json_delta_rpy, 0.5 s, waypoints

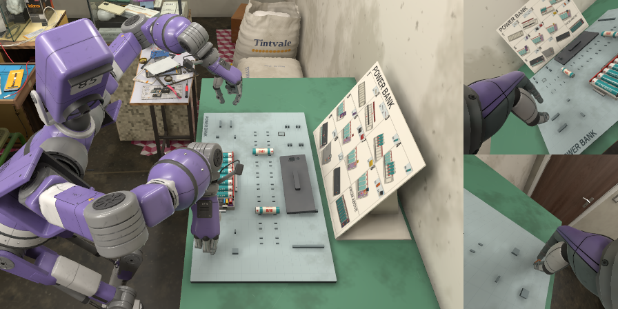R 453 -238 36, 0 0 -100, 0 -100 0, 0, tips 15 38 125, 16 58 126, 6 44 70, -10 40 63. L 489 252 111, 0 -1 -100, -98 18 0, 13, tips 15 -27 124, 15 -66 125, 6 -43 74, -10 -40 66. Base. Camera 509 -857 911, -1 73 -68, 100 0 -1

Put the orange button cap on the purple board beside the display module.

{"right": {"position": {"x": 0.0, "y": 3.0, "z": 15.4}, "thumb": {"thumb_x": 0.2, "thumb_y": 4.1, "thumb_z": -1.1}, "index": {"index_x": 1.0, "index_y": -4.9, "index_z": -2.1}, "middle": {"middle_x": -0.1, "middle_y": 0.0, "middle_z": -0.4}, "ring": {"ring_x": 0.0, "ring_y": 1.0, "ring_z": -0.8}}, "left": {"position": {"x": 0.1, "y": 0.0, "z": 0.0}, "thumb": {"thumb_x": 0.1, "thumb_y": 0.0, "thumb_z": 0.0}, "index": {"index_x": -0.2, "index_y": -0.3, "index_z": 0.0}, "middle": {"middle_x": -0.1, "middle_y": 0.1, "middle_z": 0.0}}, "base": {"forward": 0.0, "left": 0.2, "turn_left": 0.0}}
